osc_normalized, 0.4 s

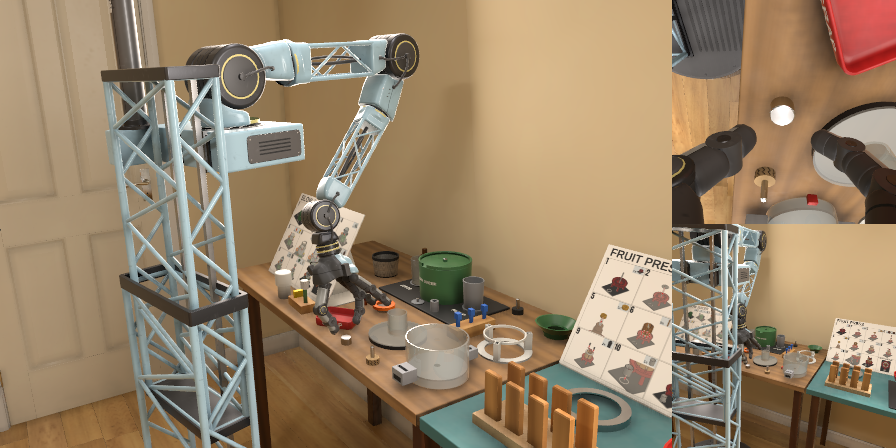R 305 -77 63, 2 -24 -97, 100 -6 4, 49, tips 0 -37 176, 30 124 158, 0 35 178, -30 124 157. Camera -668 -1169 707, 64 73 -25, 74 -67 -5

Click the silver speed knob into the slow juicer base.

[-0.001, 0.003, -0.068, -0.008, -0.012, 0.000, 0.39, 0.000, 0.006, 0.000, 0.000, -0.009, 0.004, 0.000, -0.008, 0.000, 0.000, 0.000, 0.000]
